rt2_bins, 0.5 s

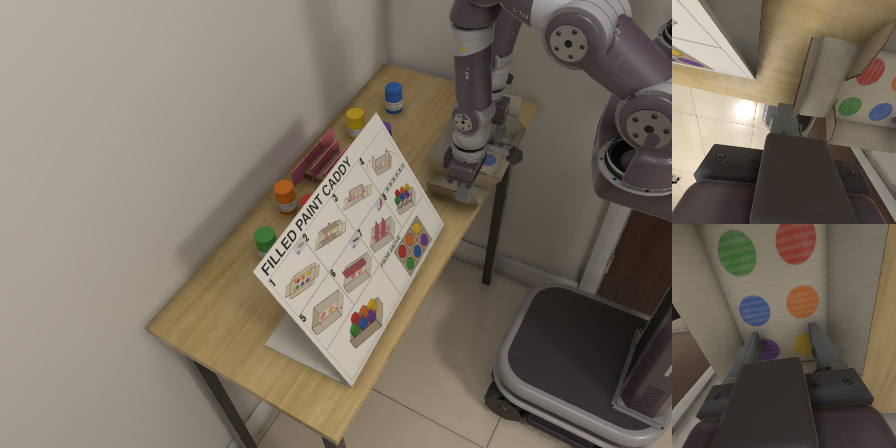R 409 -82 15, -1 11 -99, 100 7 0, 67. L 357 137 57, 0 0 -100, 7 -100 0, 0. Base. Camera 59 952 969, 41 -51 -75, -84 -53 -10

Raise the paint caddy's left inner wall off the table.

0 128 128 128 128 128 128 71 154 92 150 128 128 128 254 128 128 128
